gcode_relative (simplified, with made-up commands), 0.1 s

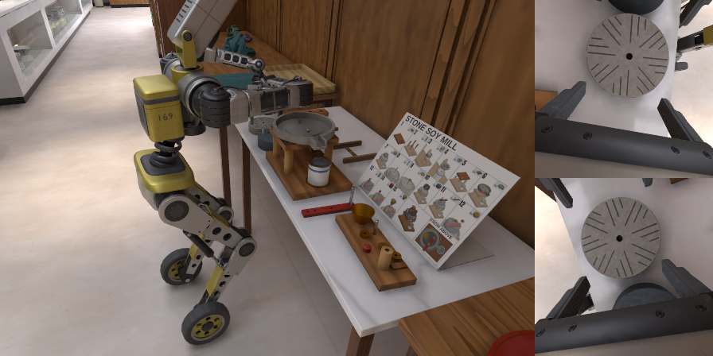R 412 167 75, 12 37 -92, 95 -31 0, 110. L 453 293 68, -12 -37 -92, -95 31 0, 110. Base. Camera -268 -1111 697, 40 74 -54, 88 -47 1

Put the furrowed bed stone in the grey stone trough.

T1 G91 G1 X0.4 Y-0.4 Z-6.5
T2 G91 G1 X0.3 Y-1.6 Z-5.2 A0.0 B0.0 C0.0 S110.0
